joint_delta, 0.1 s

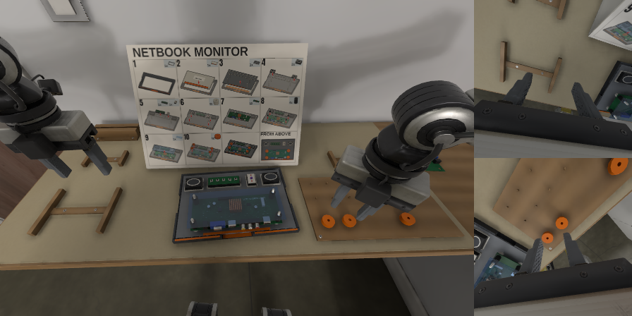R joints 114 57 -118 135 -85 76 -77, 312 -200 924, 0 1 -100, -50 -87 0, 37. L joints 127 79 -122 124 -82 89 52, 338 326 964, 0 0 -100, 15 -99 0, 70. Torso joints 383. Base. Head 4 47. Camera 119 5 1255, 68 5 -73, 7 -100 0

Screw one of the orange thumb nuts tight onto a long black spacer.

R491544471499463498413500 B500500500
